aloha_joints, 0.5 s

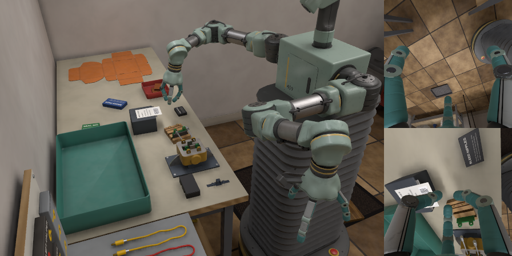R joints 81 78 -81 111 -131 98 61, 455 -446 119, 19 -5 -98, -53 84 -15, 25, tips 0 -20 146, 17 10 146, -18 10 147. L joints 88 -9 69 104 32 142 119, 426 459 218, 0 0 -100, 0 -100 0, 142, tips 0 82 147, 71 -41 147, -71 -41 147. Torso joints 341. Base. Camera 942 894 903, -34 -76 -55, -90 43 -4
[1.536, -0.155, 1.207, 1.819, 0.554, 2.485, 2.076, 1.00, 0.000, 0.082, 0.147, 0.071, -0.041, 0.147, -0.071, -0.041, 0.147, 1.405, 1.358, -1.421, 1.935, -2.282, 1.714, 1.062, 0.17, 0.000, -0.020, 0.146, 0.017, 0.010, 0.146, -0.018, 0.010, 0.147, 0.341, 0.000, 0.000, 0.000]

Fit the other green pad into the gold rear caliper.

[1.538, -0.156, 1.207, 1.822, 0.553, 2.484, 2.074, 1.00, 0.000, 0.082, 0.147, 0.071, -0.041, 0.147, -0.071, -0.041, 0.147, 1.433, 1.016, -1.406, 1.858, -2.307, 1.956, 1.636, 0.17, 0.000, -0.020, 0.146, 0.017, 0.010, 0.146, -0.018, 0.010, 0.146, 0.341, 0.000, 0.000, 0.000]
